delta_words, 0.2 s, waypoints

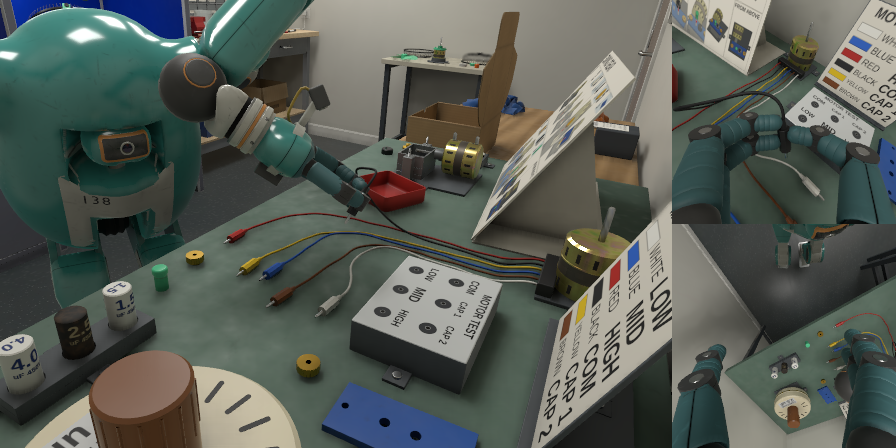R -359 5 576, 0 100 0, 84 0 53, 126, tips 0 -75 146, 12 74 147, -12 74 147. L 46 227 533, 84 55 4, 14 -15 -98, 5, tips 0 12 128, 12 -10 129, -12 -10 130. Base. Camera 338, 2 44 90, 100 -5 0

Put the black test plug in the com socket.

R right 0 L right 19 up 2 near 12 tipaway 3 cw 5 tipright 7 close 5t500487491i500511494m500512493
